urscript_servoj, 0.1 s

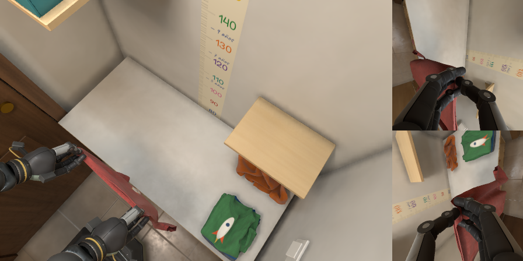R joints 151 37 -110 133 -75 6 6, 501 -164 462, 66 -3 -75, -75 4 -66, 0, tips 0 -4 142, 23 2 144, 0 12 147, -23 3 144. L joints 150 30 -110 129 -69 6 5, 512 97 460, 65 -5 -76, 75 -5 66, 0, tips 0 4 144, 23 6 143, 0 -12 150, -23 5 143. Torso joints 746. Base. Camera 570 -297 1176, 28 21 -94, 62 -79 1
servoj([2.6414, 0.6543, -1.9277, 2.3264, -1.3170, 0.1116, 0.0981]) # right
rq_move(255) # right
set_thumb([0.000, -0.004, 0.142]) # right
set_index([0.023, 0.002, 0.144]) # right
set_middle([0.000, 0.012, 0.147]) # right
set_ring([-0.023, 0.003, 0.144]) # right
servoj([2.6186, 0.5196, -1.9259, 2.2493, -1.2016, 0.1034, 0.0821]) # left
rq_move(255) # left
set_thumb([0.000, 0.004, 0.144]) # left
set_index([0.023, 0.006, 0.143]) # left
set_middle([0.000, -0.012, 0.150]) # left
set_ring([-0.023, 0.005, 0.143]) # left
set_torso([0.746])
set_base([0.000, 0.000, 0.0000])

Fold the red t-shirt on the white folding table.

servoj([2.5799, 0.5991, -1.9413, 2.3325, -1.2680, 0.1054, 0.1388]) # right
rq_move(254) # right
set_thumb([0.000, 0.002, 0.138]) # right
set_middle([0.000, 0.001, 0.143]) # right
set_ring([-0.023, 0.002, 0.144]) # right
servoj([2.5907, 0.5658, -1.9637, 2.3137, -1.1966, 0.1031, 0.1071]) # left
set_thumb([0.000, -0.009, 0.137]) # left
set_index([0.023, 0.005, 0.144]) # left
set_middle([0.000, 0.006, 0.143]) # left
set_ring([-0.023, 0.004, 0.144]) # left
